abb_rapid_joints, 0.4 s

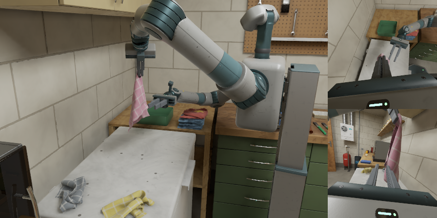R joints 45 36 -54 109 -56 34 -63, 554 48 255, 3 100 0, 100 -3 0, 27. L joints 143 43 -126 114 -51 43 -8, 582 118 438, 30 -53 -79, -87 -49 0, 2. Torso joints 764. Base. Camera -35 1243 665, 38 -87 -30, -91 -40 1
T_ROB_R: MoveAbsJ [45.1,36.4,-54.2,109.3,-55.6,33.9,-62.6], vmax, fine, tool0;
T_ROB_R: g_MoveTo 27.5;
T_ROB_L: MoveAbsJ [142.6,43.5,-126.4,113.5,-50.7,43.2,-7.8], vmax, fine, tool0;
T_ROB_L: g_MoveTo 2.0;
Set_torso [764.1];
Set_base [0.0,0.0,0.0];

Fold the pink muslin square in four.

T_ROB_R: MoveAbsJ [46.7,33.3,-55.9,107.5,-56.8,33.7,-61.8], vmax, fine, tool0;
T_ROB_L: g_MoveTo 5.3;
Set_base [0.1,-0.1,0.0];
